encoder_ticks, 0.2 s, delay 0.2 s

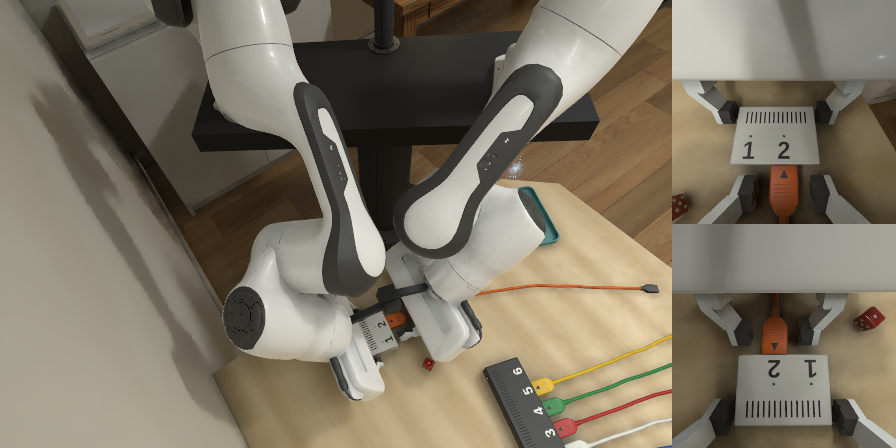R joints 30 53 -13 81 49 59 -122, 698 -47 18, -20 46 -86, 92 40 0, 80. L joints 5 48 30 101 78 9 58, 664 11 16, 28 -63 -72, -91 -40 0, 42. Camera 926 -19 722, -54 -10 -84, -4 99 -9
2384,2649,1904,2969,2602,2724,654,80,2104,2598,2386,3203,2937,2148,2703,42

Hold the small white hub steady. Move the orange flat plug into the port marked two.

2386,2625,1902,2984,2595,2731,660,80,2089,2563,2389,3236,2940,2158,2706,42
